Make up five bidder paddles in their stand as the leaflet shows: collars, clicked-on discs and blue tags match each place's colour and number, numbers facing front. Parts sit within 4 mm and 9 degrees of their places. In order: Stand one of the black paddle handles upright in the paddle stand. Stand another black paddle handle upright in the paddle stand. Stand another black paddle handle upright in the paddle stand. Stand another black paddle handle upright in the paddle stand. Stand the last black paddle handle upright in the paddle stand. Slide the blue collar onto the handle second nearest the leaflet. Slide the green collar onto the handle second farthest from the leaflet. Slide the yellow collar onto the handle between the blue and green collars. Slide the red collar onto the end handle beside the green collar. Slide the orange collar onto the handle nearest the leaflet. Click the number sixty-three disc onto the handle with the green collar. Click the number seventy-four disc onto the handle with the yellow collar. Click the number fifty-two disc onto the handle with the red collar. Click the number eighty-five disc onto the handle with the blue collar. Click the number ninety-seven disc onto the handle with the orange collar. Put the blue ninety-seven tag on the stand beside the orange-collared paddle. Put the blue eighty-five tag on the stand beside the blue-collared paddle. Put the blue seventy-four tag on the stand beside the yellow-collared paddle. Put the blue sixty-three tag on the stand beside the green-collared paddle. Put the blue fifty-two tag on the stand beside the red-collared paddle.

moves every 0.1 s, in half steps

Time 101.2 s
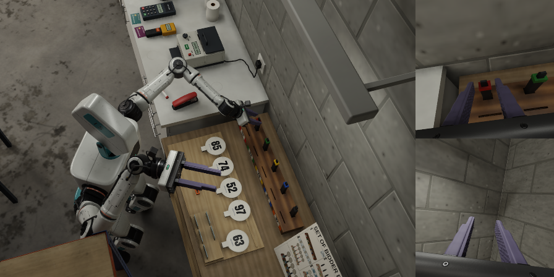C561 R520808377595485474473498404044e417865351 L581973535567571521529500404044e478911566

R563588517494502511500 L467442462498510502500
R570604519495502513500 L475436442499516504500
R570612521493502516500e536516504 L480430429499518506500
R567618524493502516500e534516505 L483426422499518506500
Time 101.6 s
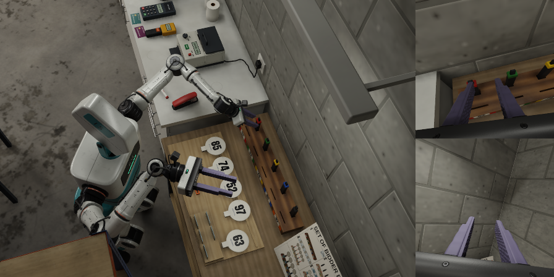C561 R534828381596493473472491404044e424869350 L576960524568572514520500402044e476907566

R561622525493500514500e535520502 L483426422499518506500
R553624527495500513500 L483426422499516506500
R547624528495498515500 L483426422499516504500
R541626530493496516500 L483426422499518504500
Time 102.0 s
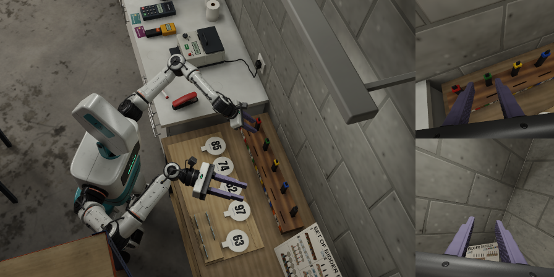C561 R546855387596502473474484405044e433874351 L572944506566575505507500400044e479899560

R536628531495496513500 L483426424499518506500e512456461
R528630533495496513500 L484428426499518506500
R522630534495494515500e532526505 L484434430501518504500
R514632538497492515500e530528506 L488450445501516504500
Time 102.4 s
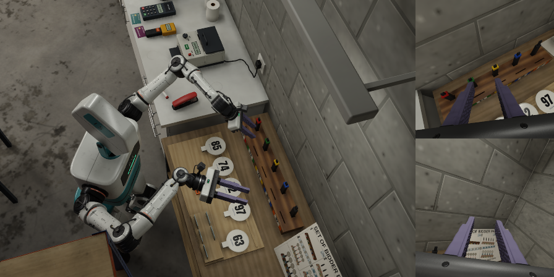C561 R553887395596512477480477405044e440881351 L568927489562578495491501400044e481890552

R507632539497492515500e532532505 L491464461499512504500
R501632543497492515500e532536505 L496482480498508502500
R495630544499490515500e530538506
R487630544499490515500e530540506
